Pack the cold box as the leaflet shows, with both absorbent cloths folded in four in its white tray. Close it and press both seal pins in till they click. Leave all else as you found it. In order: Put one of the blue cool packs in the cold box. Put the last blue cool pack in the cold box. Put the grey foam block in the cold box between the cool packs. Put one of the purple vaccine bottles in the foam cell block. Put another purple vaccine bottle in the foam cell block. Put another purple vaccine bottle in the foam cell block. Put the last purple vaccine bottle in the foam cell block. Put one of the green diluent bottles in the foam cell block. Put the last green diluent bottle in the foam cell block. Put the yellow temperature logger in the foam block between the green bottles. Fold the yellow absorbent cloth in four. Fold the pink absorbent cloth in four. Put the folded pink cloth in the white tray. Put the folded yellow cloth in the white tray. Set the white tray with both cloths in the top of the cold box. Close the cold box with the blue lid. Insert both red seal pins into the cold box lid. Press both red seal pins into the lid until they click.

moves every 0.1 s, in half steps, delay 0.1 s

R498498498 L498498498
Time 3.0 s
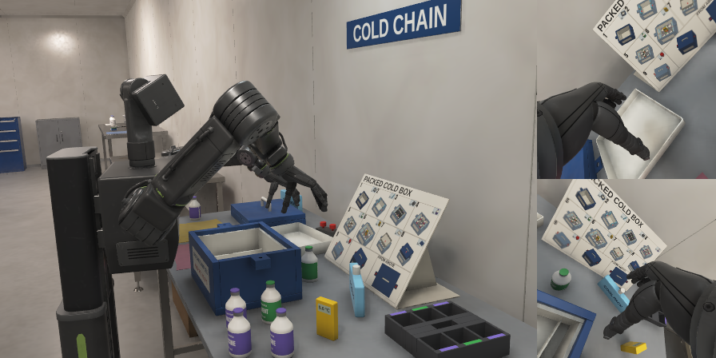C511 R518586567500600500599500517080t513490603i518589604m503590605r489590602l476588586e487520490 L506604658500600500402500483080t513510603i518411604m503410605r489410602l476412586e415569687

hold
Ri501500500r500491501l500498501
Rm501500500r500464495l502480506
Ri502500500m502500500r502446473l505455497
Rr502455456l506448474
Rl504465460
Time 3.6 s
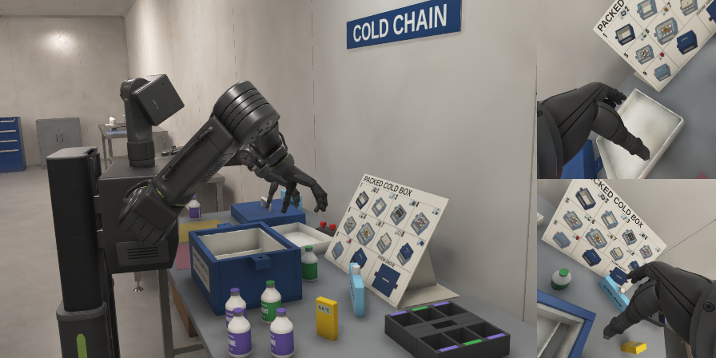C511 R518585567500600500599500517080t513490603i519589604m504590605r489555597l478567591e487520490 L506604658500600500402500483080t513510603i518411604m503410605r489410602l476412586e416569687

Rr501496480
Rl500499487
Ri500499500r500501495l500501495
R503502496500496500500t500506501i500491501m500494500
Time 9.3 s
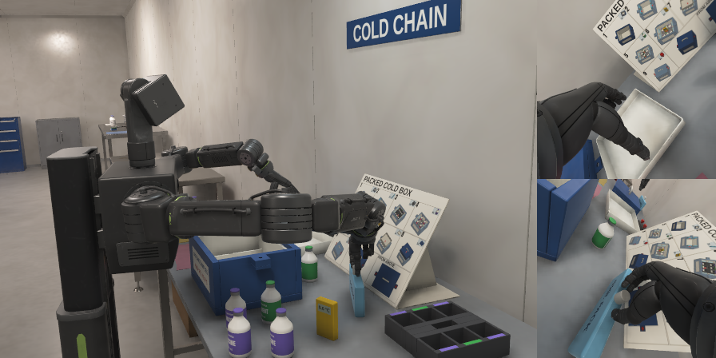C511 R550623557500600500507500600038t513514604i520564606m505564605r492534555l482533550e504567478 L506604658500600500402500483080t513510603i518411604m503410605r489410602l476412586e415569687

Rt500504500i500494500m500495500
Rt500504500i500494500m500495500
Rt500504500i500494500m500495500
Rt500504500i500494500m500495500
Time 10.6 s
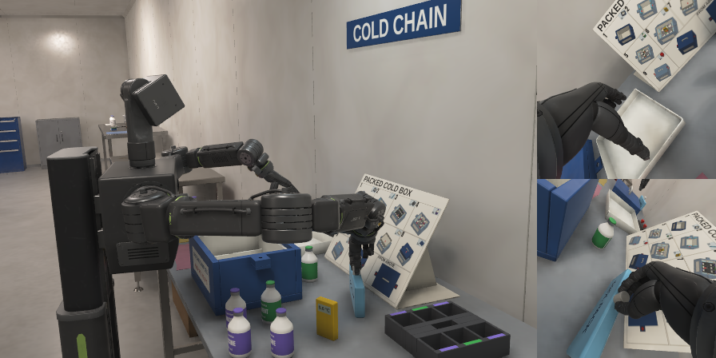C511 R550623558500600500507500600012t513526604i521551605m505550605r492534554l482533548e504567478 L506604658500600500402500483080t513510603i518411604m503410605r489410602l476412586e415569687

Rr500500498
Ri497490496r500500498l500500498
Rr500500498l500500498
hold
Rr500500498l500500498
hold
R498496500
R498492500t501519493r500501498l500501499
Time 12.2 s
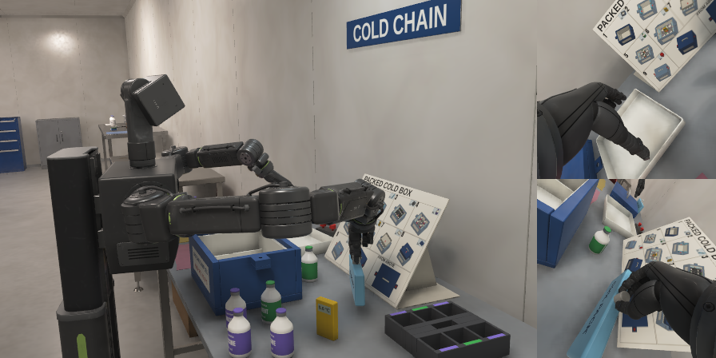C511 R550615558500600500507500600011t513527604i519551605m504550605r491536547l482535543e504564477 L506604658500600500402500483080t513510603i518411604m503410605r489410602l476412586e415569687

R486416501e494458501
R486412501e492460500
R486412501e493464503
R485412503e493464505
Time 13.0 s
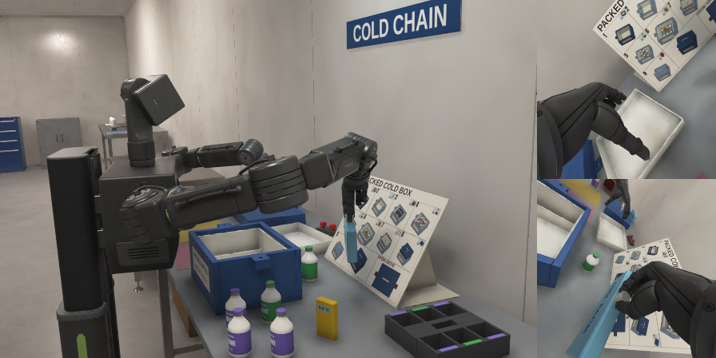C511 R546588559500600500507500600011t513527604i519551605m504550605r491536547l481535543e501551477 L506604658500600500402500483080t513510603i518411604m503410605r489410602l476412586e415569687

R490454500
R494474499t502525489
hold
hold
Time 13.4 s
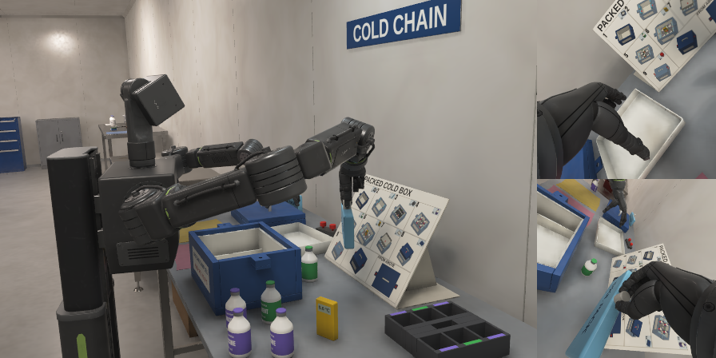C511 R545581559500600500507500600011t513527604i519551605m504550605r491536547l481535543e500548478 L506604658500600500402500483080t513510603i518411604m503410605r489410602l476412586e415569687

hold
B499500501
B492504508
B478510521
B464516533
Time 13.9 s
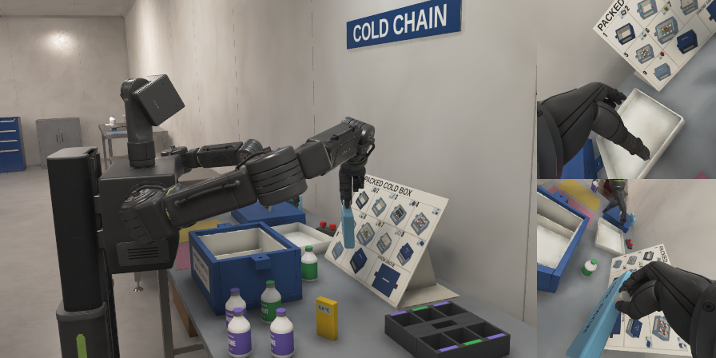C511 R544581560500600500506500600011t513527604i519551605m504550605r491536547l481535543e500547479 L505604658499600500402499482080t513510603i518411604m503410605r489410602l476412586e413569688

B455520542
B453521544
B457519540
B467514531
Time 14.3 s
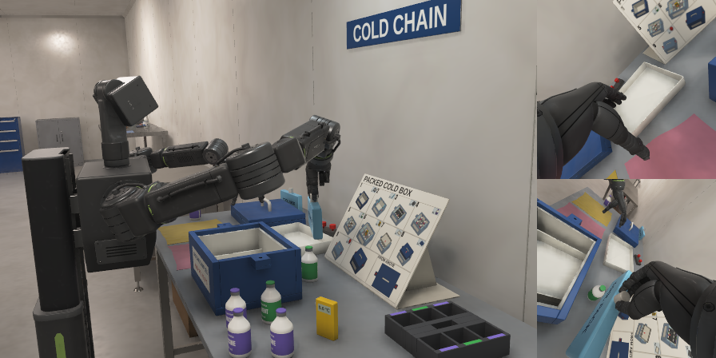C511 R522580581501600500494500600011t513527604i519551605m504550605r491536547l481535543e489547494 L472604674500600500404500471080t513510603i518411604m503410605r489410602l476412586e379569692

Rt501525489 B482508517
hold
hold
hold
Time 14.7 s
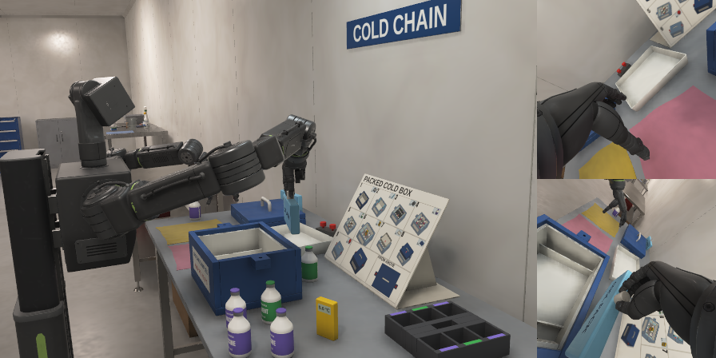C511 R511580589500600500488500599011t512527604i519551605m504550605r491536547l481535543e483548502 L455604679500600500406500465080t513510603i518411604m503410605r489410602l476412586e362569692

hold
hold
hold
hold
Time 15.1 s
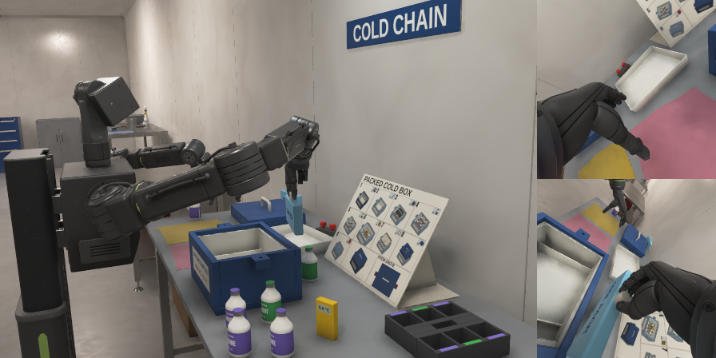C511 R512580590500600500489500599011t512527604i519551605m504550605r491536547l481535543e483547501 L456604679500600500406500465080t513510603i518411604m503410605r489410602l476412586e362569692

hold
hold
hold
R494496499
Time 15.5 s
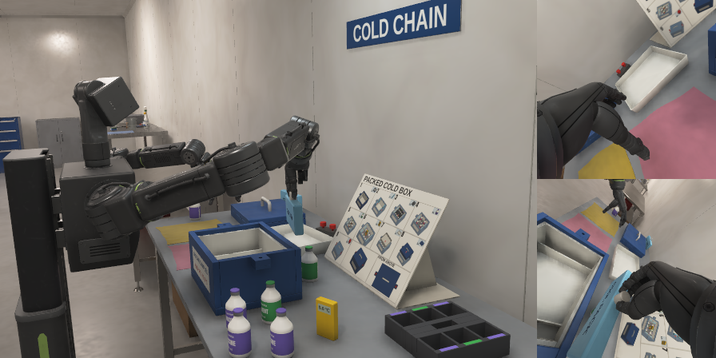C511 R512581589500600500489500599011t512527604i519551605m504550605r491536547l481535543e483548502 L457604679500600500406500465080t513510603i518411604m503410605r489410602l476412586e362569692

R489496502500506500500
R480498508500514500500
R466498516500526500500
R453498522500536500500
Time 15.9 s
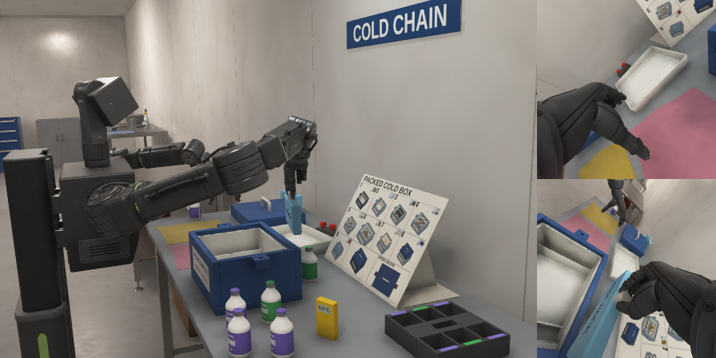C511 R511581590500600500492500600011t512527604i519551605m504550605r491536547l481535543e483547501 L456604679500600500406500465080t513510603i518411604m503410605r489410602l476412586e362569692

R446498526500540500500
R442498528502542500500
R441498530502542500500e478448508
R443500530502544500500e475442516
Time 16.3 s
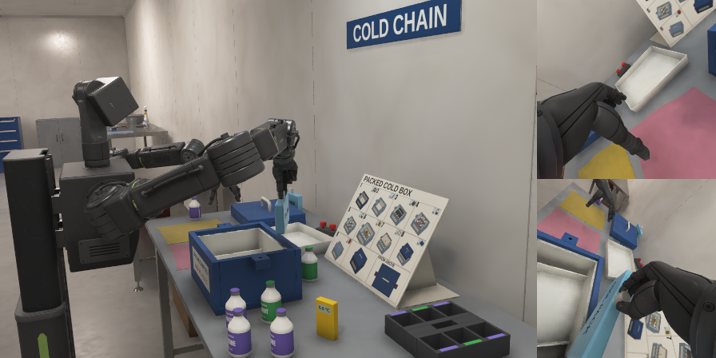C511 R503581595500600500513500599011t512527604i519551605m504551605r491536547l481535543e480542500 L456604679500600500406500465080t513510603i518411604m503410605r489410602l476412586e362569692

R443500530502544500500e471438525
R441498530502544500500
R441498530500544500500
R442498528500544500500
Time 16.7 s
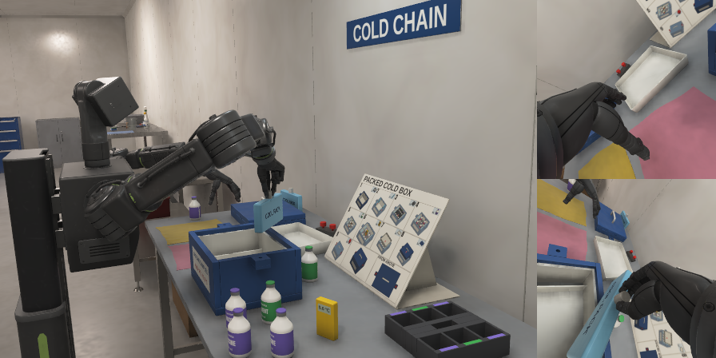C511 R493581601500600500540500591011t512527604i519551605m504551605r491536547l481535543e474529505 L456604679500600500406500465080t513510603i518411604m503410605r489410602l476412586e362569692

R444498528500544500500
R444498528502544500500
R444498528502544500500e458446563
R444498528502544500500e453448568
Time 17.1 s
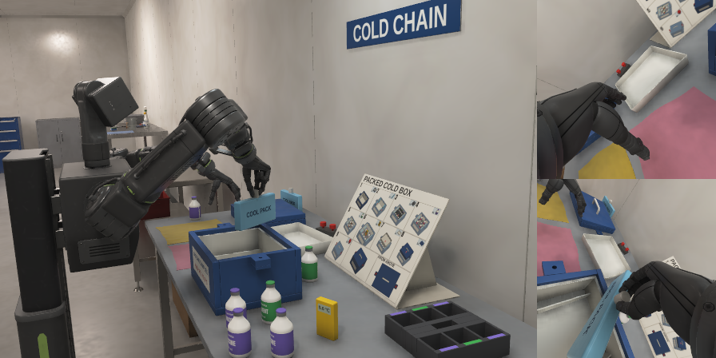C511 R485582605500600500560500580011t512527604i519551605m504551605r491536547l481535543e470522512 L456604679500600500406500465080t513510603i518411604m503410605r489410602l476412586e362569692

R444498528500544500500
R444498528500544500500
R443500530500544500500
R446500528502542500500
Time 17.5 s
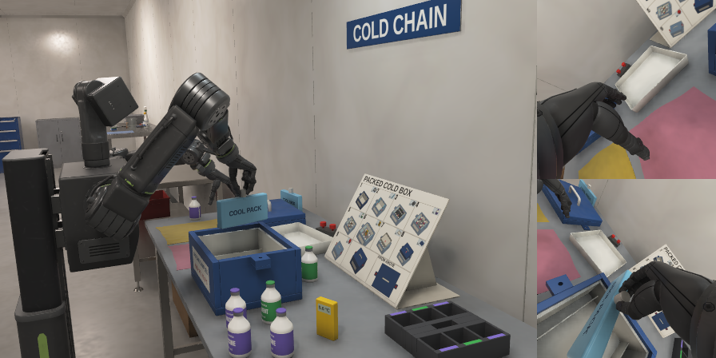C511 R476582610500600500578500563011t512527604i519551605m504551605r491536547l481535543e462514523 L456604679500600500406500465080t513510603i518411604m503410605r489410602l476412586e362569692

R449502525500540500500e465486569
R456506520500534500500e481500559
R469510514500524500500e494506544
R482512507
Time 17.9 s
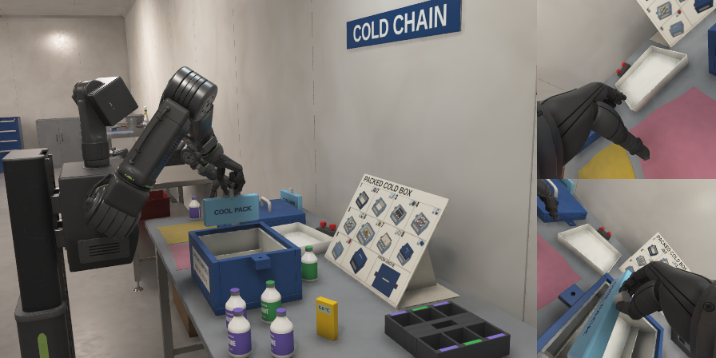C511 R467582615500600501590500543011t511527604i519551605m504551605r491536547l481535543e455510534 L456604680500600500406500465080t513510603i518411604m503410605r489410602l476412586e362569692

R494508501
R496504497
hold
hold
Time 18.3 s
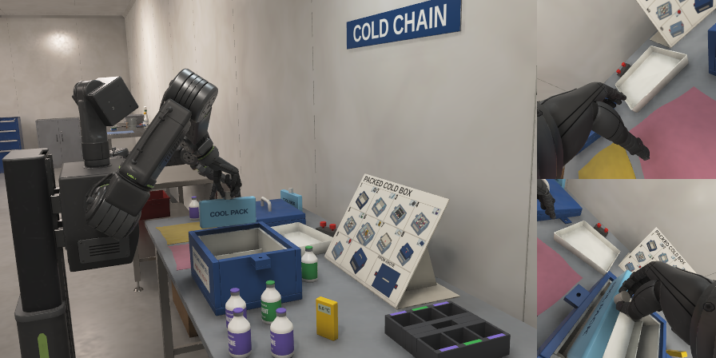C511 R465585617500600501593500538011t511527604i519551605m504551605r491536547l481535543e455511537 L456604679500600500406500465080t513510603i518411604m503410605r489410602l476412586e362569692

hold
R498498498502502498500
R499500496504502499500
R499504496507502497500
R499510496507504497500
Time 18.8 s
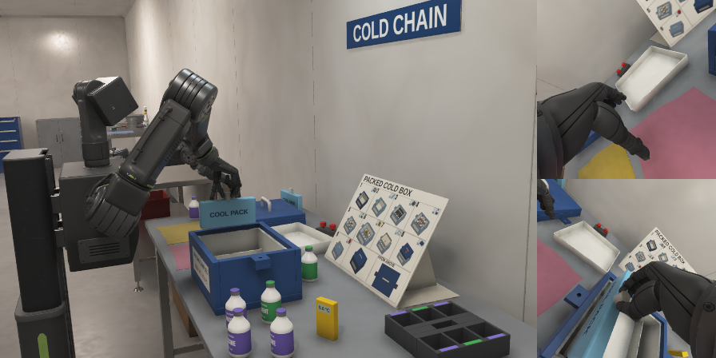C511 R465585617500600502593499537011t512527604i519551605m504551605r491536547l481535543e455511537 L456604680500600500406500465080t513510603i518411604m503410605r489410602l476412586e362569692

R499520496
R499530496504502499500
R499538496
R498542498
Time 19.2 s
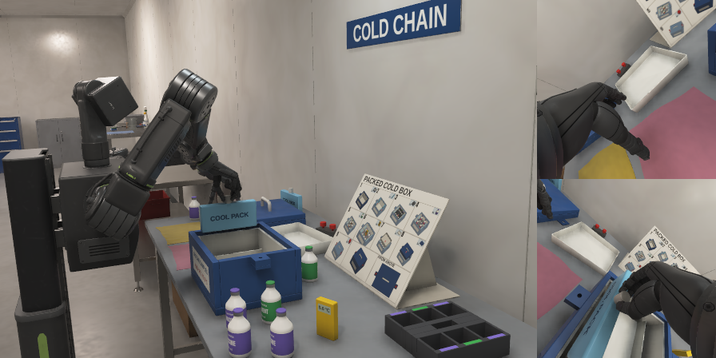C511 R465588617502600505593497536011t512527604i519551605m504551605r491536547l481535543e455512538 L456604679500600500406500465080t513510603i518411604m503410605r489410602l476412586e362569692

R498544498
R498546498t503525490i499484494m500486493
R499546496
R499542496e525530521
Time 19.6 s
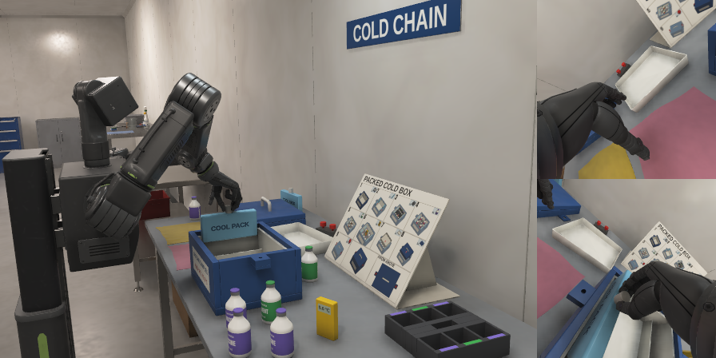C511 R465596617502600505593497536011t511527604i519551605m504550605r491536547l481535543e457514542 L456604679500600500406500465080t513510603i518411604m503410605r489410602l476412586e362569692

R499536496e525530517
R499528496
R498516498t504525488i496487494
hold
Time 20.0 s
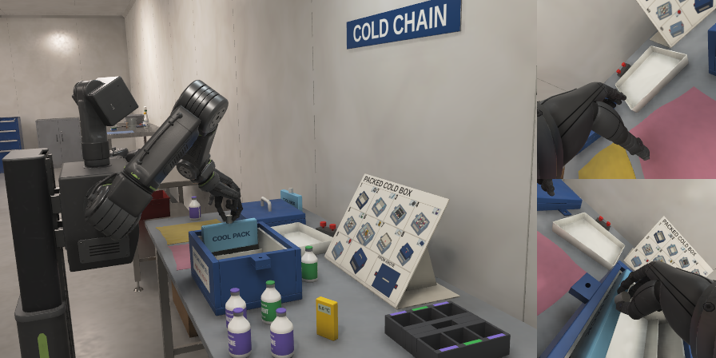C511 R466603616502600505593497536010t511526604i521549605m502550605r491536547l481535543e460518544 L456604679500600500406500465080t513510603i518411604m503410605r489410602l476412586e362569692

hold
hold
hold
R498498498e506508503
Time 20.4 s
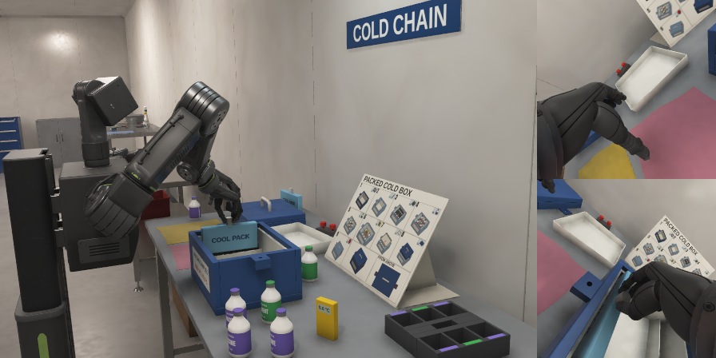C511 R465604617502600505593497536010t512527603i520550605m502550605r491536547l481535543e461519545 L456604679500600500406500465080t513510603i518411604m503410605r489410602l476412586e362569692

R498500498500502500500e512514502
R498504498e518520503
R498508498t504525490i498485494m502486492e517522505
R498510498500502498500e515518507
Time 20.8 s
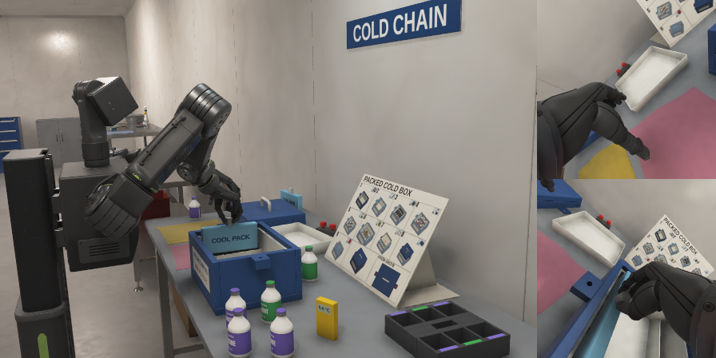C511 R465604617502600505594497535010t512527603i520550605m502550605r491536547l481535543e462520545 L456604679500600500406500465080t513510603i518411604m503410605r489410602l476412586e362569692

R498512498e511516508
R498514498e511518508
R498516498500500500500e515522507
R498520498e519526508
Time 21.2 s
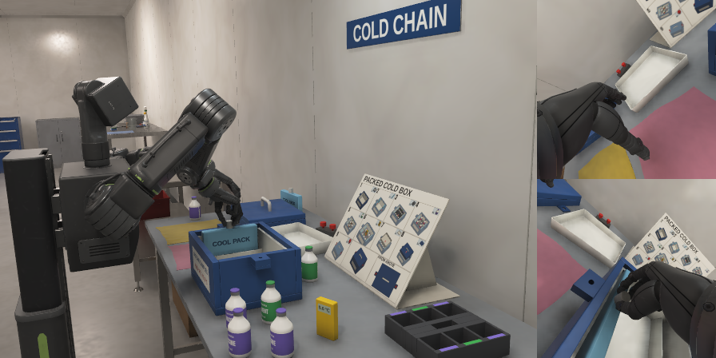C511 R465607617503600505594496534010t512527604i522548605m502549604r491536547l481535543e464523546 L456604679500600500406500465080t513510603i518411604m503410605r489410602l476412586e362569692

R499524496i495486493e523530508
R499528496e523534508
R499530496e522536510
R498532498e522538510
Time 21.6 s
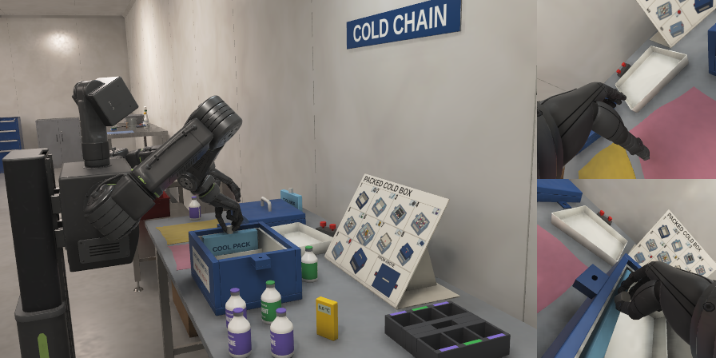C511 R465611617502600505594496534010t512526604i520549605m502549604r491536547l481535543e468528547 L456604679500600500406500465080t513510603i518411604m503410605r489410602l476412586e362569692

R498530498e521536510
R498526498
R498522498
R498516498
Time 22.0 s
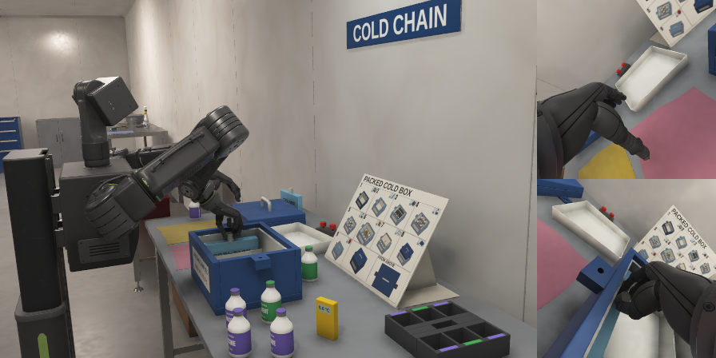C511 R465617617502600505594496534010t512526604i520549605m502549604r491536547l481535543e471533549 L456604679500600500406500465080t513510603i518411604m503410605r489410602l476412586e362569692

R498510498
hold
hold
hold
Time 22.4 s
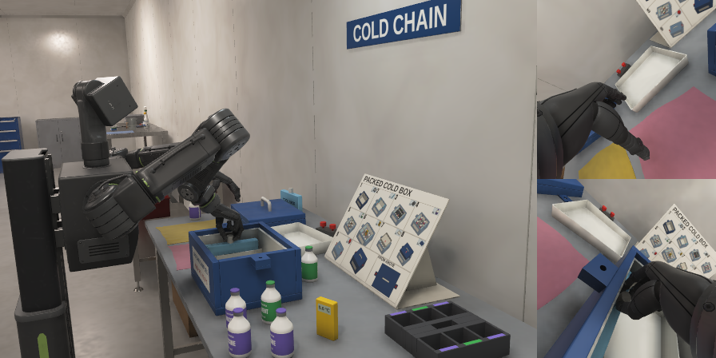C511 R465618617503600505594496534010t512526604i520549605m502549604r491536547l481535543e472535549 L456604679500600500406500465080t513510603i518411604m503410605r489410602l476412586e362569692

R499504496t501513495i499492497m502492496
R499500496t500501500i500500501m500500501
Rt500499500i500501500m500501500
Rt500499500i499502500m499502500
Rt500499499i499502499m499502499
Rt500498500i500503500m499503500
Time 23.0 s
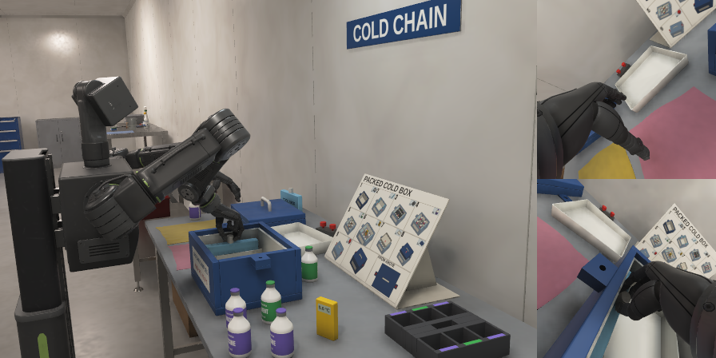C511 R466618617502600505594496534014t512524604i520551605m502551605r491536547l481535543e472535549 L456604679500600500406500465080t513510603i518411604m503410605r489410602l476412586e362569692

Rt501492500i500509500m501510500r500499503l500499503
Rt501491501i500511500m502510501
Rt501494501i500508500r500498506l501498505
Rm503503500r500499503l500500503
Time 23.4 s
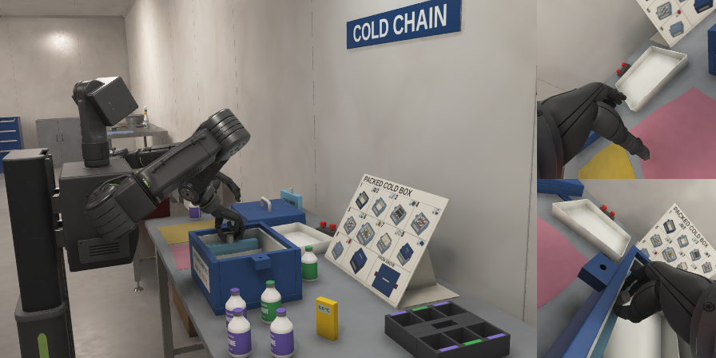C511 R465618617502600505594496534028t512518604i520559605m502559605r491535549l481534545e472535549 L456604679500600500406500465080t513510603i518411604m503410605r489410602l476412586e362569692

Rm502501500
Rr500500502l500500501
R498498498l501500501
hold
Rr500500502l500500501
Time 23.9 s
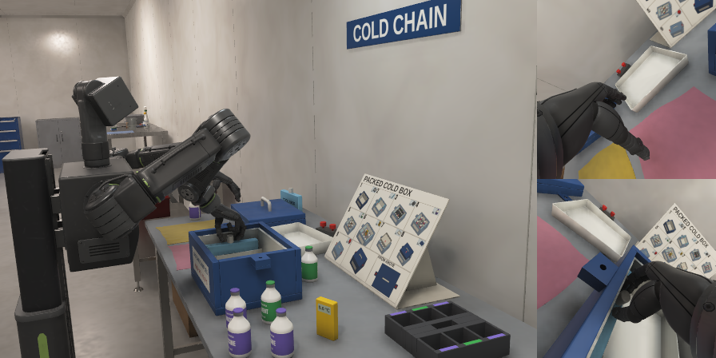C511 R465618617502600505594496534034t513516605i520563605m505562605r491534554l482534548e472535549 L456604679500600500406500465080t513510603i518411604m503410605r489410602l476412586e362569692

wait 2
R498492498l501500501
R498484498
R499472496
R499464494l500499500
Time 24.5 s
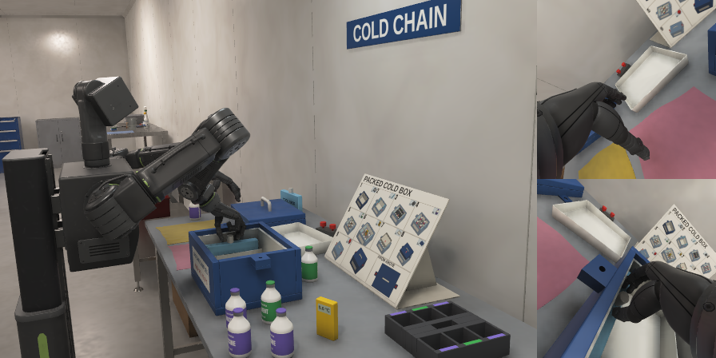C511 R465617617502600505594496535034t513516605i520563605m505562605r491534555l482534550e472534549 L456604679500600500406500465080t513510603i518411604m503410605r489410602l476412586e362569692

R501456494
R501450492
R502440488e492468468
R504430480l501500501e487460459
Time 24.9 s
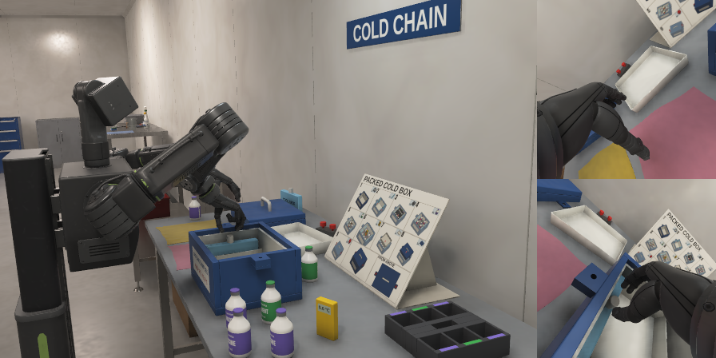C511 R466610616502600505594496534034t513516605i520563605m505562605r491534555l482533550e471531545 L456604679500600500406500465080t513510603i518411604m503410605r489410602l476412586e362569692

R507424475e474444452
R511424465500498500500e472444444
R520438449500494500500e486458424
R528456428500490500500e502478405
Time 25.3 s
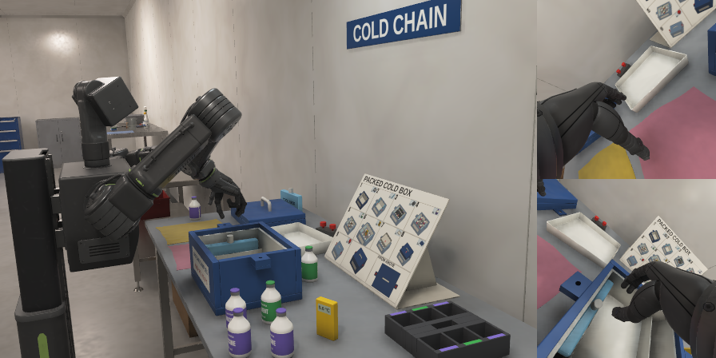C511 R467598612502600505594496535034t513516605i520563605m505562605r491534555l482533550e468523538 L456604679500600500406500465080t513510603i518411604m503410605r489410602l476412586e362569692

R537472409498486500500e514494385
R544482396498484500500e516506373
R545486392498484502500e515520364
R545488392498484502500e514536358
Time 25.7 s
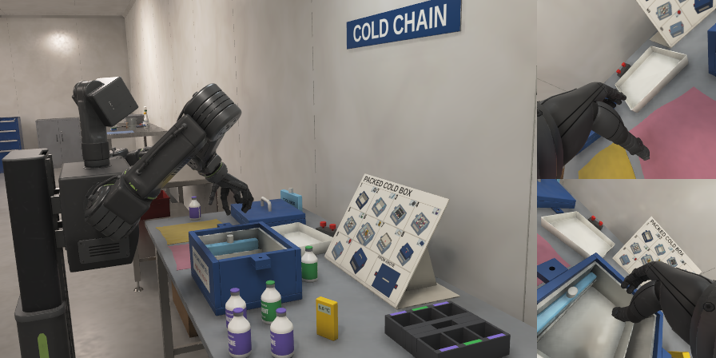C511 R474593597502600505591496542034t513516605i520563605m505562605r491534555l482533550e469520520 L456604679500600500406500465080t513510603i518411604m503410605r489410602l476412586e362569692

R545488392496484499500
R545488390496482499500
R545488390496482499500
R545488390498482502500
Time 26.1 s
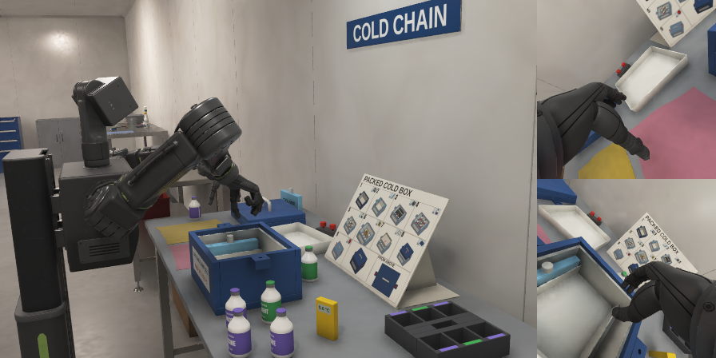C511 R482591580501600504586497551034t513516605i520563605m505562605r491534555l482533550e470527495 L456604679500600500406500465080t513510603i518411604m503410605r489410602l476412586e362569692

R545490392498484502500e463568373
R545488392498484500500e455572384
R545488392496484499500e451574395
R545488392496482499500e449580405
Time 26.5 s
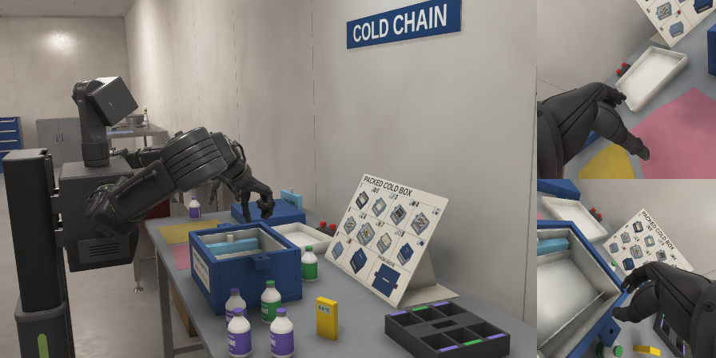C511 R489589562501600503580498559034t513516605i520563605m505562605r491534555l482533550e464538473 L456604679500600500406500465080t513510603i518411604m503410605r489410602l476412586e362569692

R547488393496482499500e450582419
R545488392498482500500e450580432
R545488392498482500500
R545488392498484500500
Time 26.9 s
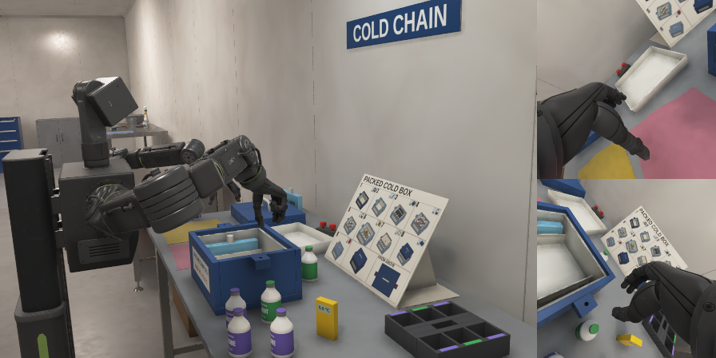C511 R497587544500600502574498567034t513516605i520563605m505562605r491534555l482533550e456552458 L456604679500600500406500465080t513510603i518411604m503410605r489410602l476412586e362569692

R545488392496484499500
R544488396496484499500
R539490410496486499500
R529490430496488499500
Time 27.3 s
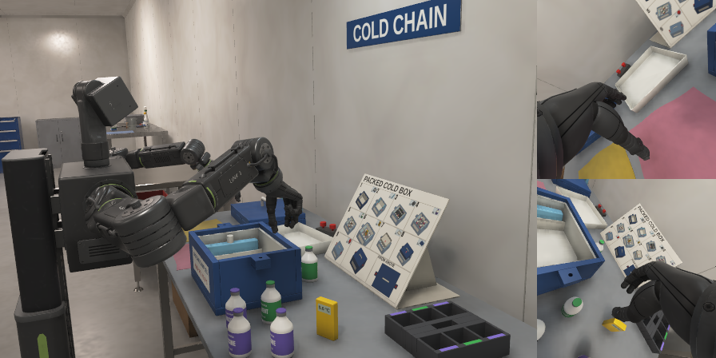C511 R505585527500600502567499574034t513516605i520563605m505562605r491534555l482533550e449564451 L456604679500600500406500465080t513510603i518411604m503410605r489410602l476412586e362569692

R518494457
hold
hold
hold
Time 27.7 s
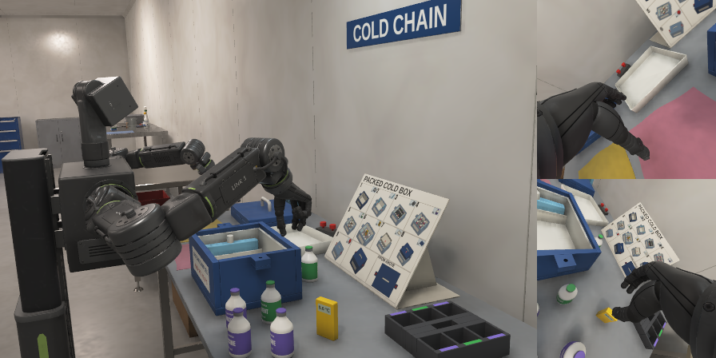C511 R508584519500600500564499577034t513516605i520563605m505562605r491534555l482533550e447567449 L456604679500600500406500465080t513510603i518411604m503410605r489410602l476412586e362569692

R498498500
hold
hold
hold
R498498502
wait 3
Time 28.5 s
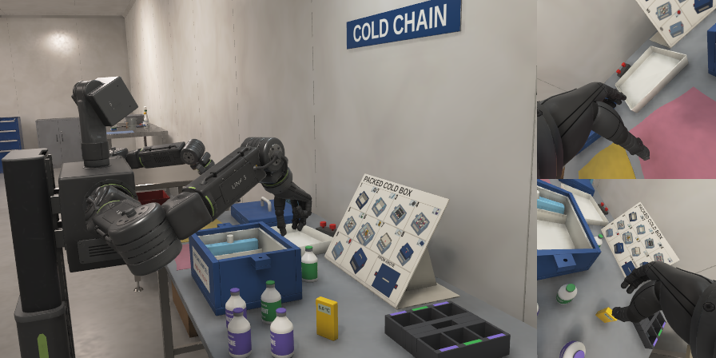C511 R508584519501600500564500577034t513516605i520563605m505562605r491534555l482533550e447566450 L456604679500600500406500465080t513510603i518411604m503410605r489410602l476412586e362569692

R496498499 L498498500
R496488499e500488500 L498490500e502490500
R498472500e500472500 L498472500e502474500
R498454500e502454500 L498454500e502456500
R498440500e502442500 L498440500e502444500
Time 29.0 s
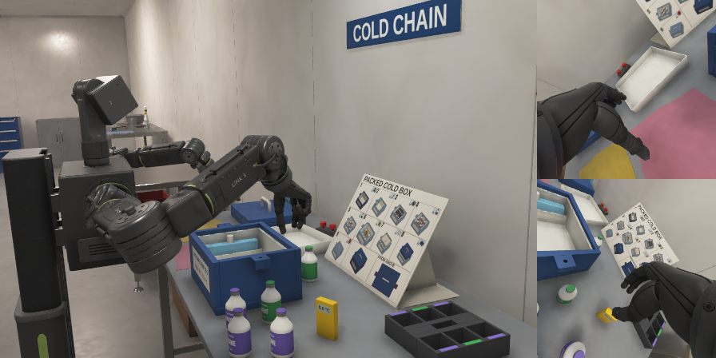C511 R508583520500600500564500577034t513516605i520563605m505562605r491534555l482533550e447565449 L456603679500600500406500465080t513510603i518411604m503410605r489410602l476412586e362568692

R498436500e502438500 L498436500e502440500
R498440500e500438500 L498440500e502440500
R498452500e500448500 L498454500e500448500
L498472500
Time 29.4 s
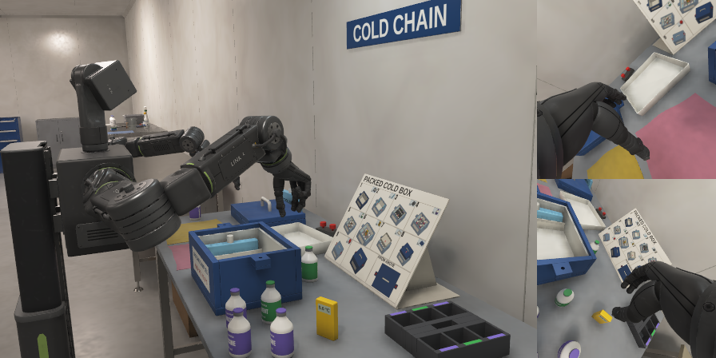C511 R508573520501600500564500577034t513516605i520563605m505562605r491534555l482533550e447555450 L456593679500600500406500465080t513510603i518411604m503410605r489410602l476412586e362558692

hold
hold
hold
hold
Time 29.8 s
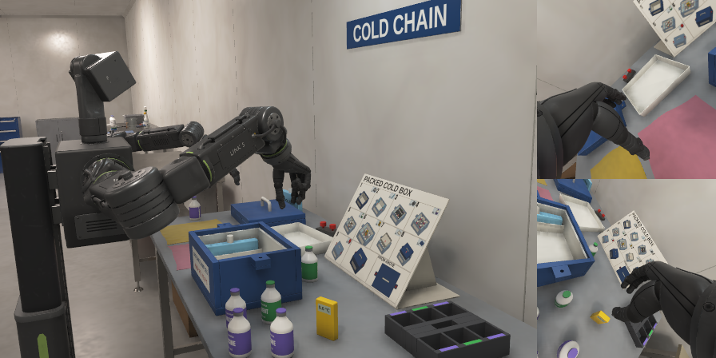C511 R508569520501600500564500577034t513516605i520563605m505562605r491534555l482533550e447551450 L456589679500600500406500465080t513510603i518411604m503410605r489410602l476412586e362554692

B501504498
B502511496
B504519493
B506526489
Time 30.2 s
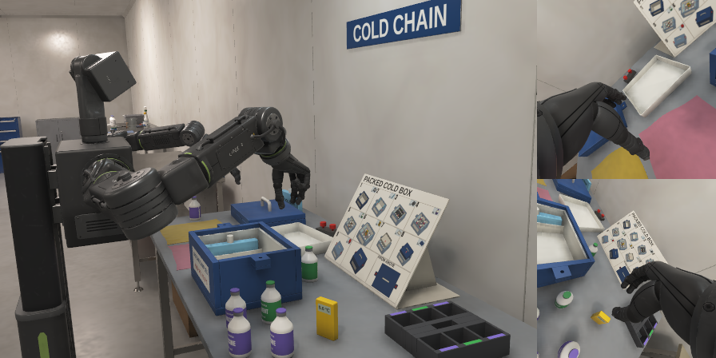C511 R507570521500600500564499576034t513516605i520563605m505562605r491534555l482533550e446551451 L457589681500600500406500466080t513510603i518411604m503410605r489410602l476412586e363554695

B507533486
B509540484
B510547481
B512552479
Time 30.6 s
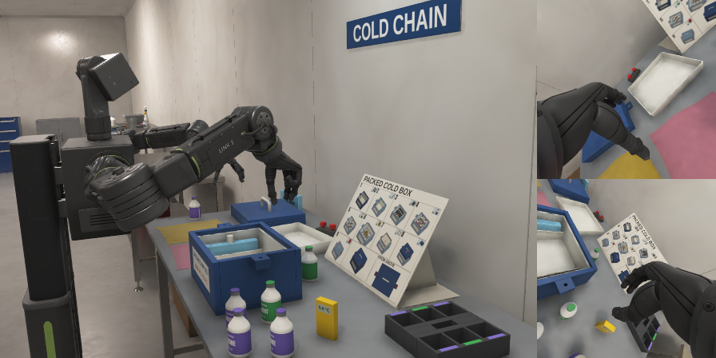C511 R503569531501600500568500574034t513516605i520563605m505562605r491534555l482533550e440551462 L460589693500600500405500470080t513510603i518411604m503410605r489410602l476412586e366554709

B513557477
B514561475
R498498502 B515565473
B515568473
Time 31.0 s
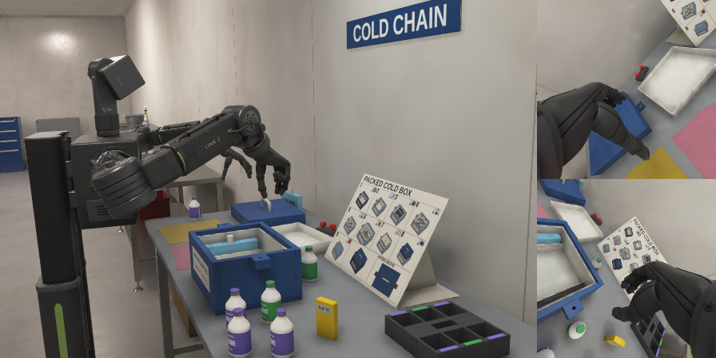C511 R498569548501600500573500569034t513516605i520563605m505562605r491534555l482533550e430551483 L466589713500600500403500477080t513510603i518411604m503410605r489410602l476412586e373554734

B516569472
B516570472
B516570472
B516569472
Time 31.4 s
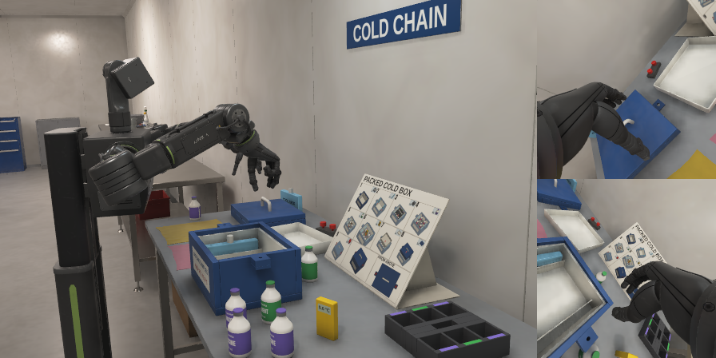C511 R493569568501600500578500562034t513516605i520563605m505562605r491534555l482533550e420551509 L475589735500600500401500485080t513510603i518411604m503410605r489410602l476412586e384554764

B516567472
L498498498 B515565473
B514561475
B513557477
